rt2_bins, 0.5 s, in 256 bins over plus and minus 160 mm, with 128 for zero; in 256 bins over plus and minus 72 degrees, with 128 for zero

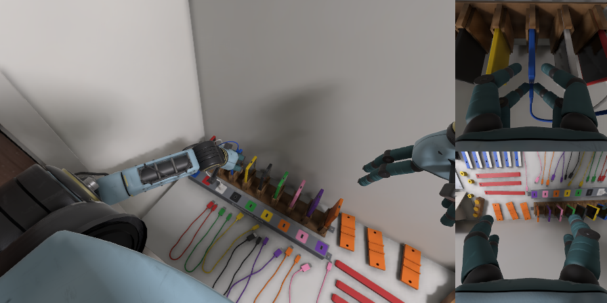R 453 -110 427, 0 0 -100, 0 100 0, 112, tips 19 -66 131, 19 66 131, -19 66 131, -19 -66 131. L 518 296 149, 65 2 -76, -3 100 0, 29, tips 19 23 132, 19 -22 131, -19 -9 131, -19 10 130. Base. Camera 115 44 772, 52 36 -78, 57 -82 0

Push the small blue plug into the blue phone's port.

0 128 128 128 128 128 128 0 128 128 128 128 128 128 128 128 128 128 128 128 128 128 127 128 128 128 189 128 128 128 128 128 128 128 128 128 128 128 128 128 128 128
